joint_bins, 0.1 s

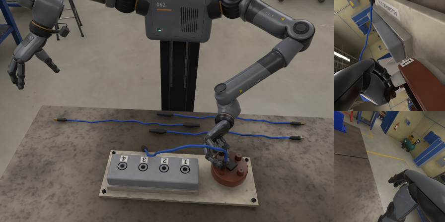R joints 73 99 -56 99 -107 85 -116, 551 -409 328, 0 -1 -100, 71 -71 0, 96, tips 17 -13 122, 29 106 123, 6 107 125, -18 107 121. L joints 61 67 -83 110 152 45 -147, 676 194 131, 91 38 -15, -38 92 -3, 9, tips 16 -33 123, 24 -58 125, 6 -58 124, -14 -43 56. Torso joints 644. Base. Camera 1186 76 856, -70 -8 -71, -11 99 0

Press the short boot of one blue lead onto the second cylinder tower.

128 128 128 128 128 128 128 255 128 128 128 128 128 128 128 128 128 128 128 128 127 128 128 128 127 128 129 0 128 128 128 128 128 128 128 128 128 128 128 128 128 128 128 128
